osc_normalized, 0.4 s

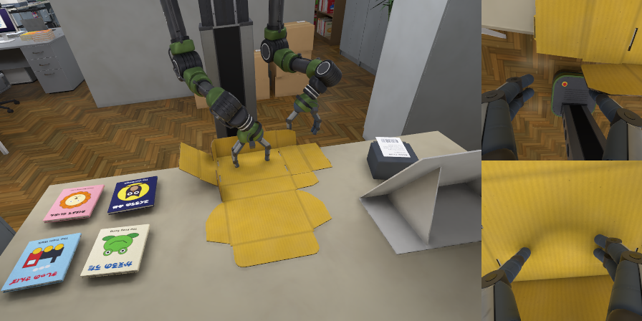R 493 17 18, 1 -1 -100, 4 -100 1, 98, tips 0 -58 145, 12 57 147, -12 57 147. L 371 242 37, 7 -9 -99, 3 -100 9, 85, tips 0 52 146, 12 -50 147, -12 -51 147. Base. Camera 1246 -61 595, -80 4 -61, 11 99 -8

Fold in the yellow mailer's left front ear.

[0.000, 0.000, 0.000, 0.000, 0.000, 0.000, -0.64, 0.000, 0.000, 0.000, 0.000, 0.000, 0.000, 0.000, -0.002, 0.006, 0.221, -0.001, 0.067, 0.000, 0.000, 0.000, -0.36, 0.000, 0.000, 0.000, 0.000, 0.000, 0.000, 0.000, 0.000, 0.000, 0.000, 0.000, 0.000]
